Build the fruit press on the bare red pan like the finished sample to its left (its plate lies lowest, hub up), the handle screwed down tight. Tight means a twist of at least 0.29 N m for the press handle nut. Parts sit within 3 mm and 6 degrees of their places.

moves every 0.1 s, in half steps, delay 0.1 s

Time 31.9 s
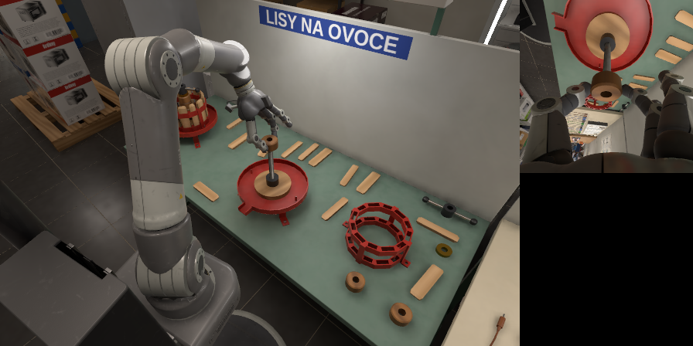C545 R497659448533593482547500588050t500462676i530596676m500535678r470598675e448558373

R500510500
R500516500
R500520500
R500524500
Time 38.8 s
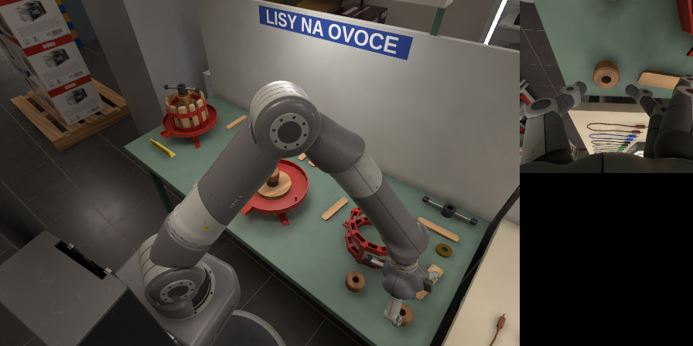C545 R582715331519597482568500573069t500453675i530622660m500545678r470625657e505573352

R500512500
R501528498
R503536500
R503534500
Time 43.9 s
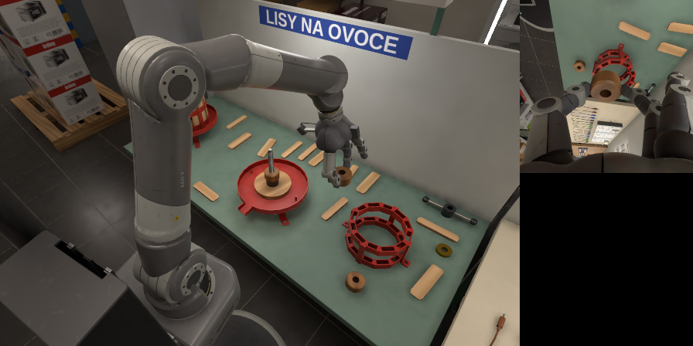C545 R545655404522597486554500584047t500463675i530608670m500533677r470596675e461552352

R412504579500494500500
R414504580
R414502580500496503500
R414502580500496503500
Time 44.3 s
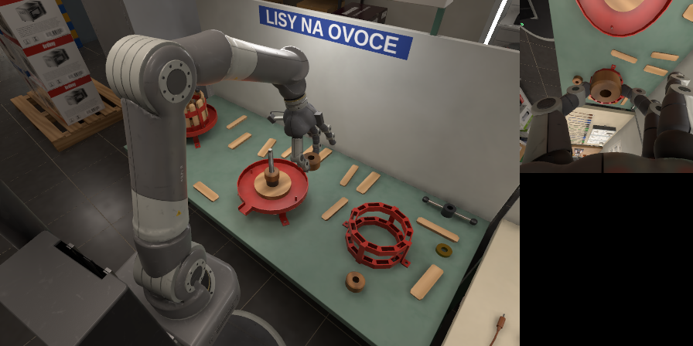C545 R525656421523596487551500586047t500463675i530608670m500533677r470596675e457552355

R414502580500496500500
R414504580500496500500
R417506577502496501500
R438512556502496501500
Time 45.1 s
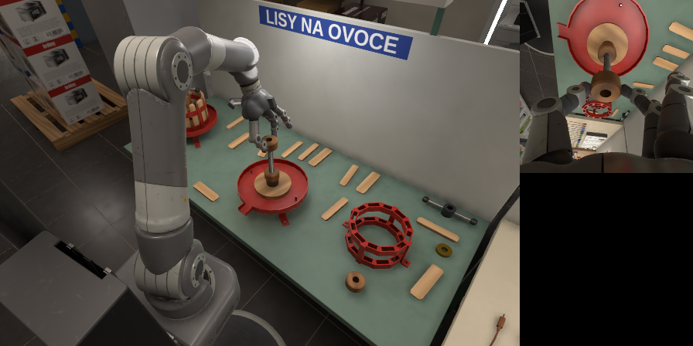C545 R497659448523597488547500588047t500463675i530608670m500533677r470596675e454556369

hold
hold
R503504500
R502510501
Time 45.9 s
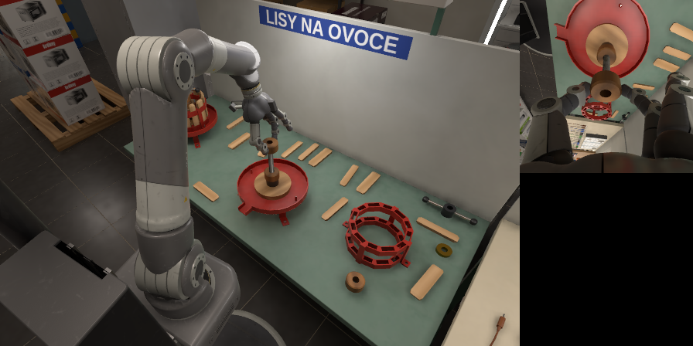C545 R497663448522597488547500588047t500463675i530608670m500533677r470596675e454557370

R500544500
R501556498
R501562498
R498564499
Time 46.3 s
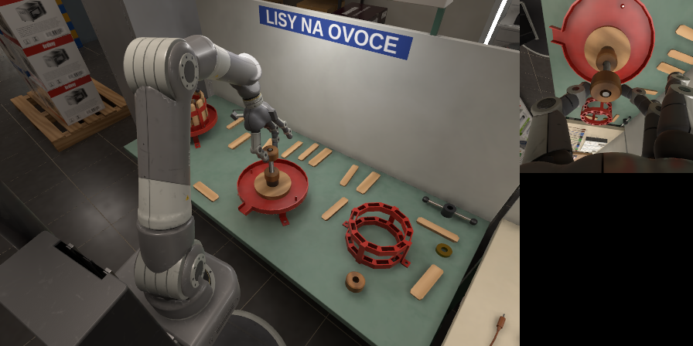C545 R497672448522597487547501588047t500463675i530608670m500533677r470596675e455559374

R498558499
R500548500
R500532500
R500520500
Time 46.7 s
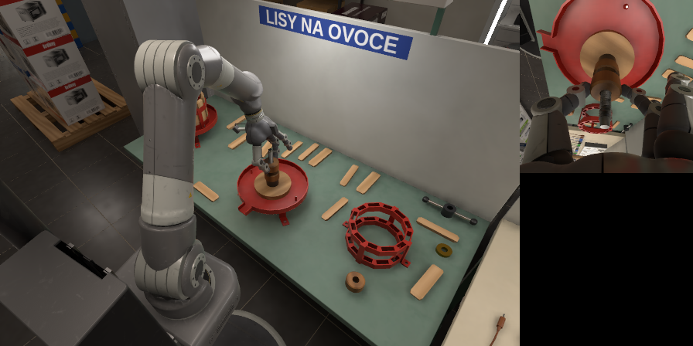C545 R497685448522597487547501588047t500463675i530608670m500533677r470596675e457562379

R500508500
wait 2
Rt500507499m500491499r500499501
Rt500502500m500497500r500499500
Rt500499500m500501500r500500499
Rt500498500m500502500r500501500
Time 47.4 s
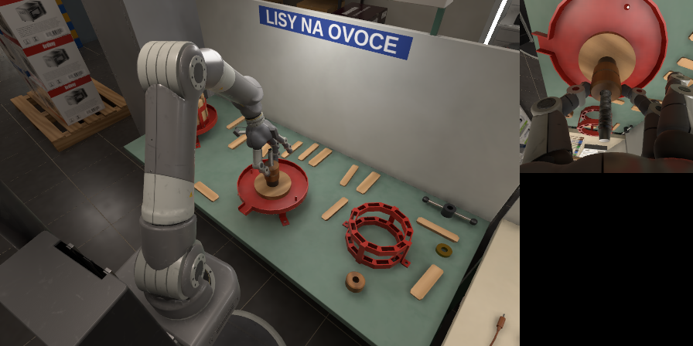C545 R497688448522597488547501588048t500462676i530608670m500534678r470595676e457563381

Rt500497500m500503500r500501500
Rt500496500m500504500
Rt500491500i500508494m500510500r500513493
Rt500493500r500519489
Ri500509493r500522486
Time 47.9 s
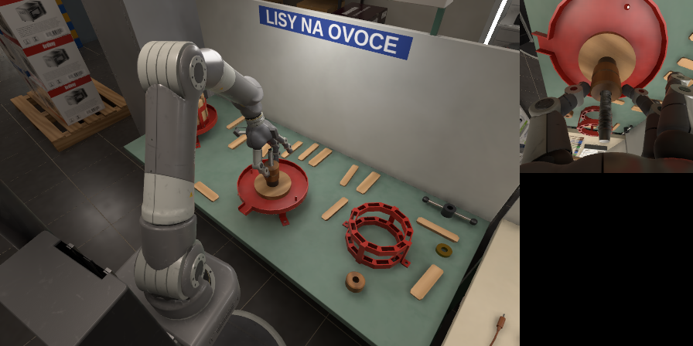C545 R497688448522597488547501588058t500458676i530610669m500539678r470598675e457563381

Rt500497500i500509492r500516489
Ri500508493r500510492
Ri500506495r500506495
Ri500504497
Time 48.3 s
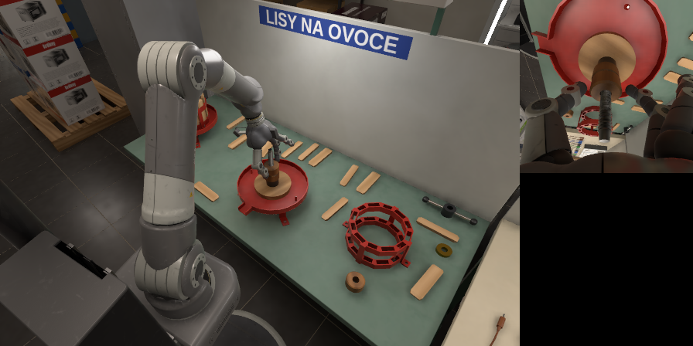C545 R497688448522597488547501588068t500453676i530619661m500545678r470620661e457563381

hold
hold
R504482498
R513466493500504500500
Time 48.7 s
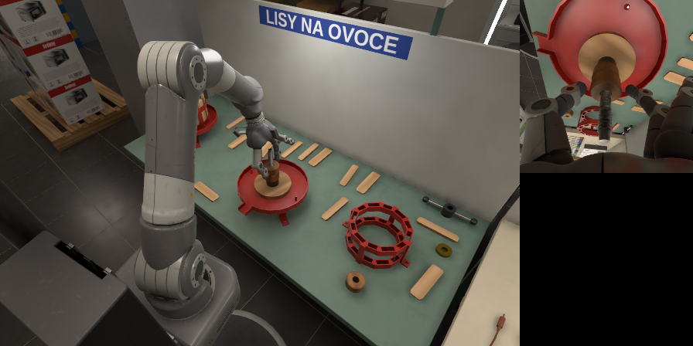C545 R497688448522597487547501588069t500452676i530625657m500545678r470625657e457563381

R548470474502514501500
R582486458502522504500
R594498442503528505500
R590500434503530505500
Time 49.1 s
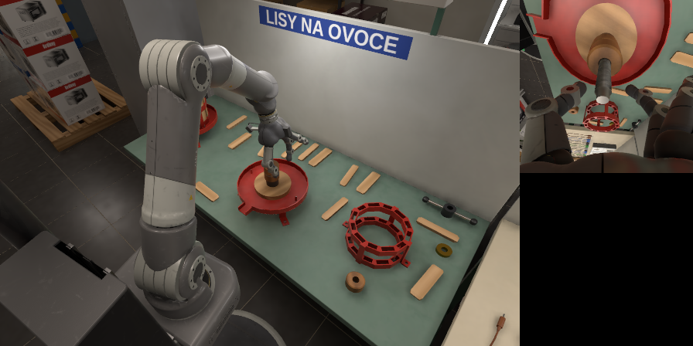C545 R510683441519597486557501582069t500452676i530625657m500545678r470625657e460561377

R576498420503530505500
R567498408505530504500
R558500398503530502500
R550500394503530502500
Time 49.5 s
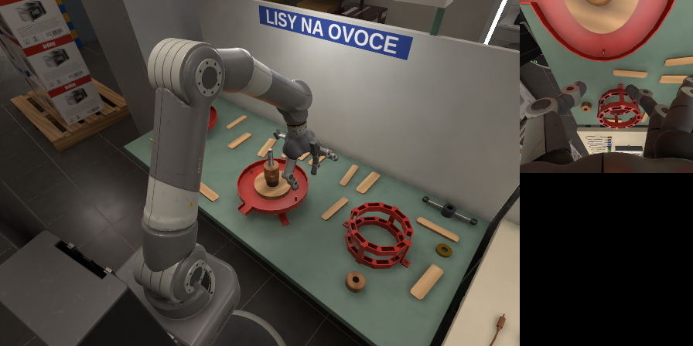C545 R524682425513598486573500568069t500452676i530625657m500545678r470625657e466559370

R550500394505530504500
R551498393505530504500
R550500392505530504500
R549500393503530502500
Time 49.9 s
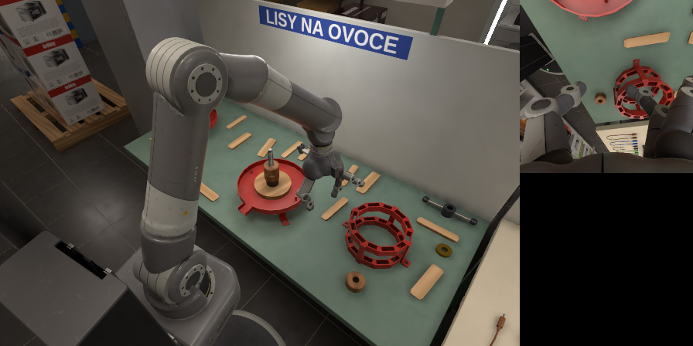C545 R537682399506599488588500547069t500452676i530625657m500545678r470625657e469556360

R550500394504530501500
R550500394504530501500
R547502395504530501500
R545506401504530501500
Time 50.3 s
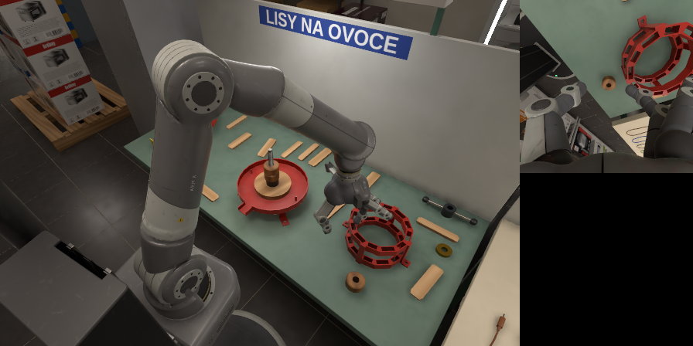C545 R548683375502600491597500525069t500452676i530625657m500545678r470625657e472555353

R540524414504530501500
R532544434506530499500
R522566456506530499500
R514584473506530499500
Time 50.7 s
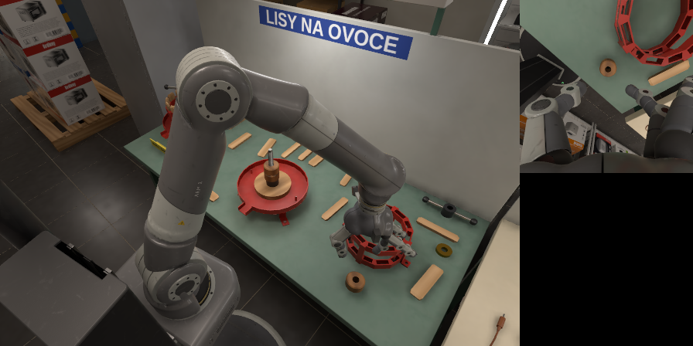C545 R556690358500600495600501502069t500452676i530625657m500545678r470625657e479557351

R504598488506528499500
R500600497505526497500
R498576499504518498500
R499546502502510497500
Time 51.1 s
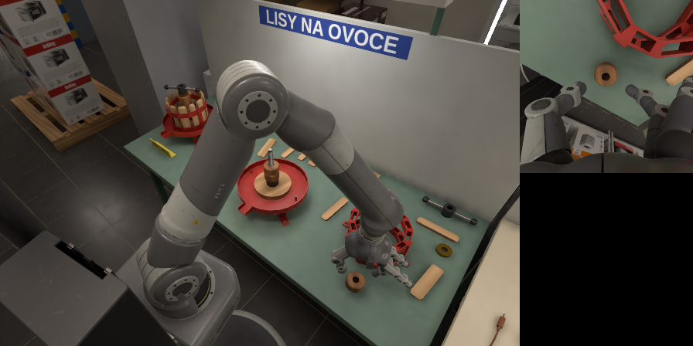C545 R557708355499600499599501483069t500452676i530625657m500545678r470625657e493565355

R500522503502506497500
hold
hold
hold
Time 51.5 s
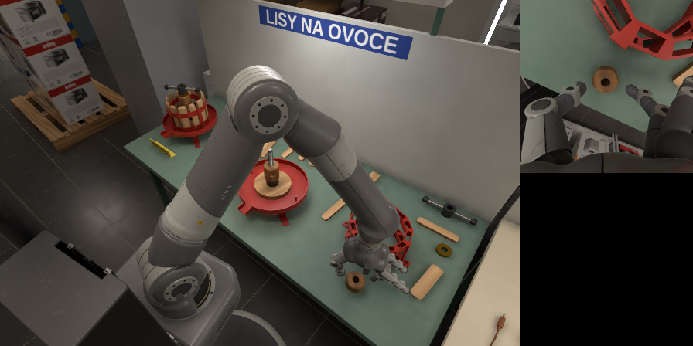C545 R557715355500600500597500478069t500452676i530625657m500545678r470625657e497567356

hold
R498514499
R498528499
R500534500
R501534498
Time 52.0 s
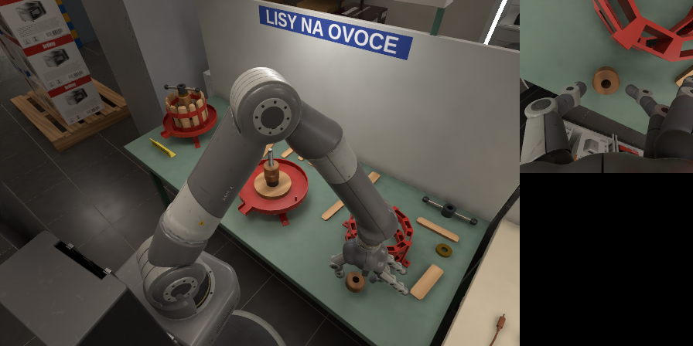C545 R557718355500600500598500478069t500452676i530625657m500545678r470625657e499569356

R501528498
R500520500
hold
hold
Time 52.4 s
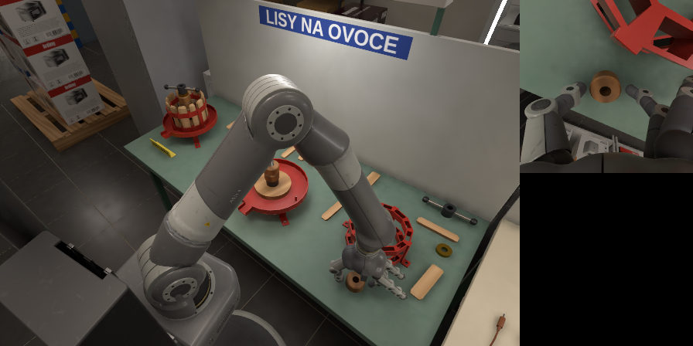C545 R557724355500600500598500478069t500452676i530625657m500545678r470625657e503572357

hold
Rt500505500m500495500
hold
Rt500505500m500495500
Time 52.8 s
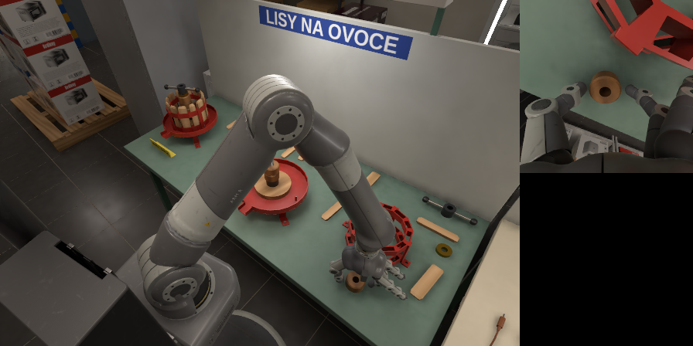C545 R557724355500600500598500478066t500454676i530625657m500543678r470625657e503572357

Rt500505500m500495500
Rt500505500m500495500
Rt500505500m500495500
Rt500505500m500495500
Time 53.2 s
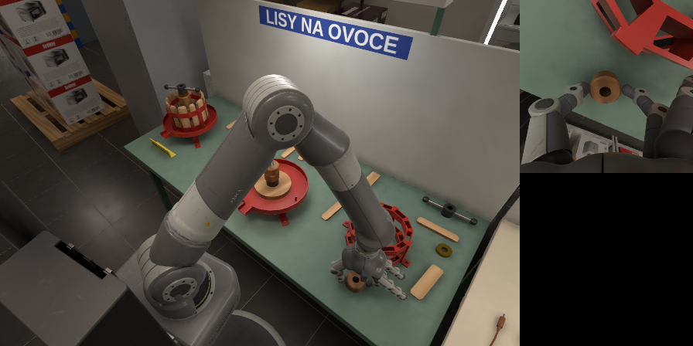C545 R557724355500600500598500478055t500459676i530625657m500537678r470625657e503572356

Rt500505500m500495500
Rt500501500m500497500
Rt500504499i500498502m500492498r500498502
Rt500507498i500493506m500487496r500493506
Rt500508498i500491508m500486496r500491507
R500496500t500510498i500491507r500491507
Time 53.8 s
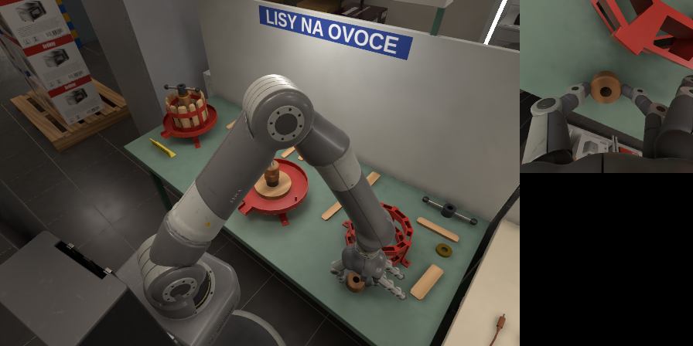C545 R557724355500600500598500478050t500462676i530623659m500535678r470622659e503572357

R499486502i500492506r500492506
R494470501500498500500i500493505r500492505
R489450501500496500500t500509498i500497502r500492505
R476428501499492502500r500492505
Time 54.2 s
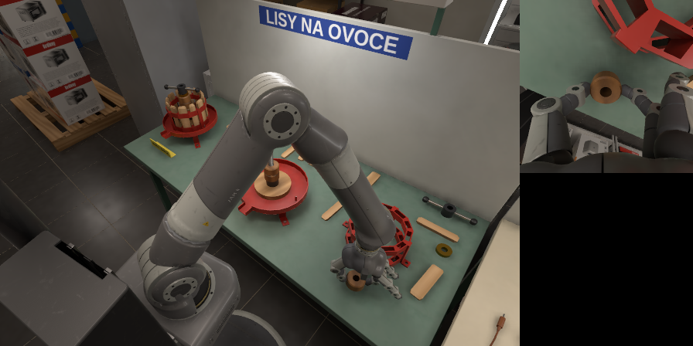C545 R557721355500600500598500478049t500462676i530609670m500534677r470611667e500570356

R459410501497484500500i500501499r500492505
R449400500500480500500r500492505
R444396499500478500500
R444396499499478502500
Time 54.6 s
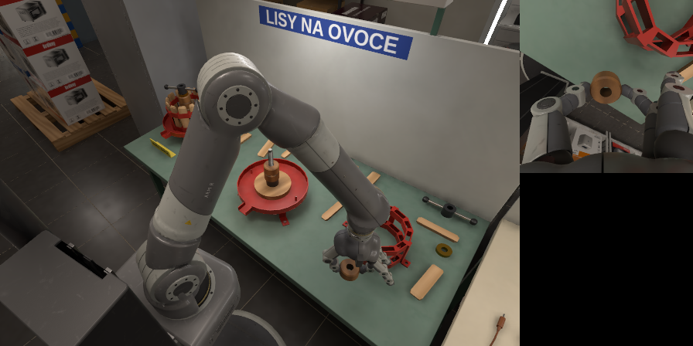C545 R548702356501600500599499489049t500462676i530604673m500534677r470602674e484558351

R443396501499478502500
R443394501499478502500
R443396501499478504500
R447404509499478504500
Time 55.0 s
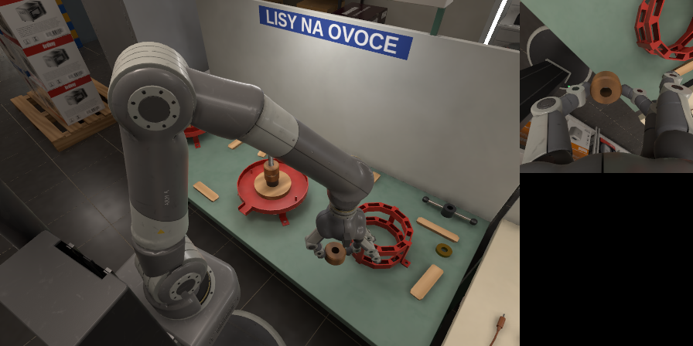C545 R536679356502600500600498506048t500462676i530603674m500534677r470599675e460549337

R450416524499480502500
R453434544499478502500
R458452563498478503500
R462472584498478503500
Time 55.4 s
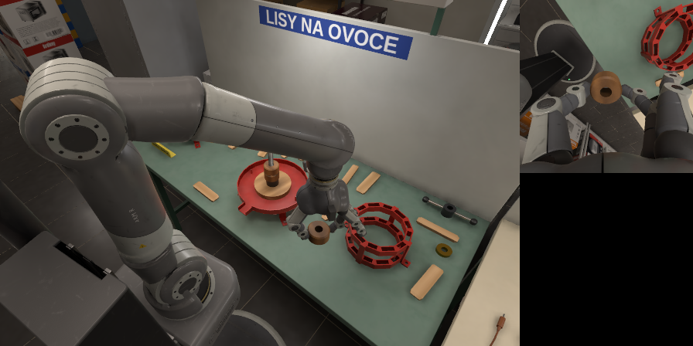C545 R525661361501600500598499522048t500462675i530603674m500534677r470599675e444547324

R465488602500478503500
R465498612500478503500
R468500615502478501500
R466502614502480501500
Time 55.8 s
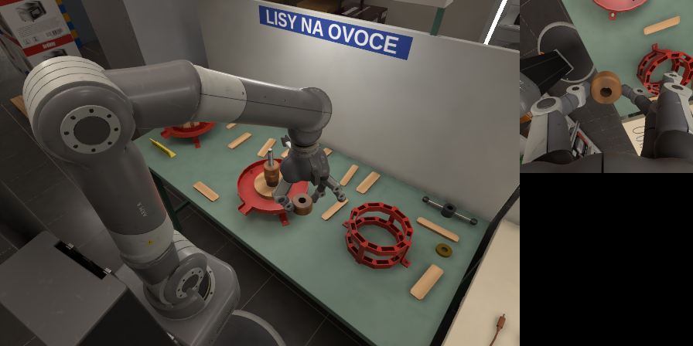C545 R517657382500600499592500538048t500462675i530603674m500534677r470599675e445547327

R466500614502480501500
R466500614503478500500
R466500614503478500500
R466500614502478501500
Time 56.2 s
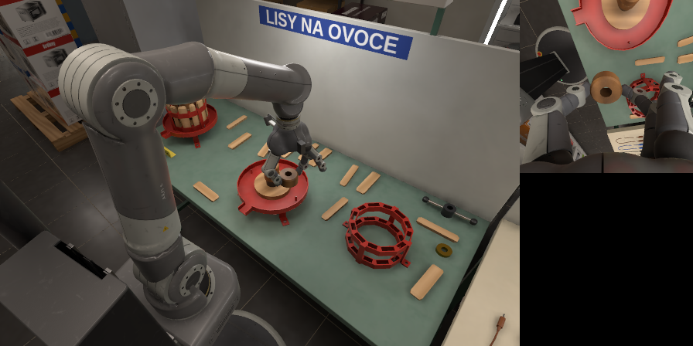C545 R509657407500600499585501553048t500462675i530603674m500534677r470599675e451548338

R467500616502478501500
R468502615503478500500
R466500614503478500500
R471504595503482500500
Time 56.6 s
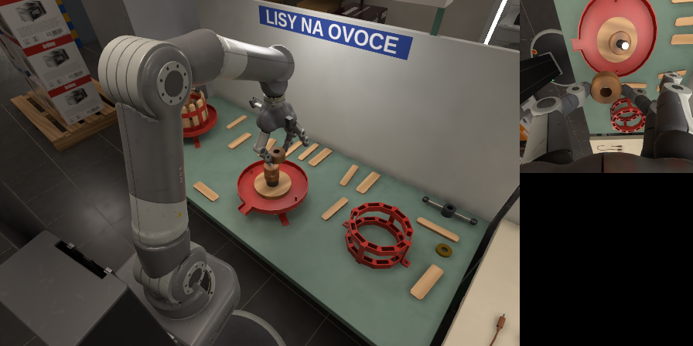C545 R502657433500600499575501566048t500462675i530603674m500534677r470599675e457551353

R482514562501488498500
R492516529
hold
R500500500502500501500
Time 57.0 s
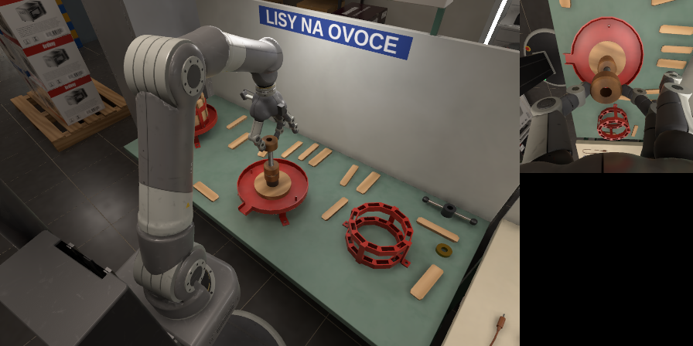C545 R497659448501600499568501573048t500462675i530603674m500534677r470599675e460555364

hold
hold
R503504500502500501500
R503510500
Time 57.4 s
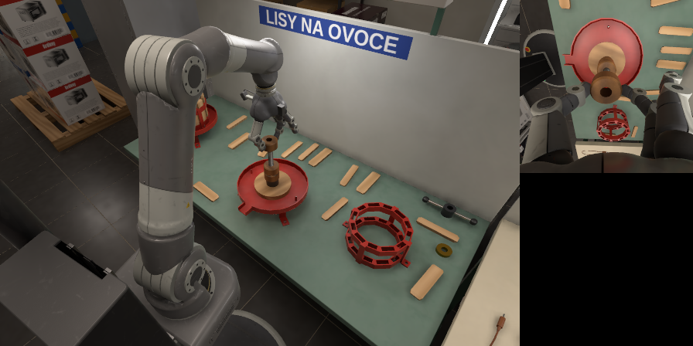C545 R497660448500600499568500573048t500462675i530603674m500534677r470599675e460555364

R501516498502500501500
R500520500
R500524500
R500530500
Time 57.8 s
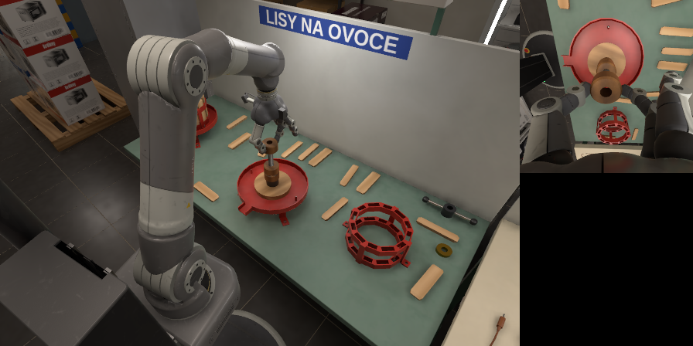C545 R497663448499600500568500573048t500462675i530603674m500534677r470599675e461556364

R500542500
R500552500
R501552498
R501544498
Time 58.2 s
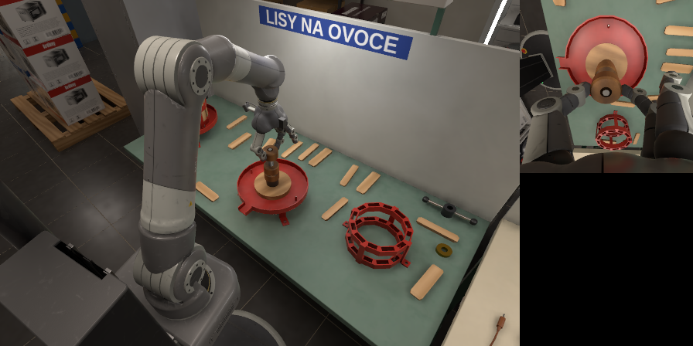C545 R498672448499600500568500573048t500462675i530603674m500534677r470599675e462557368

R500532500
R500518500
R498508499
hold
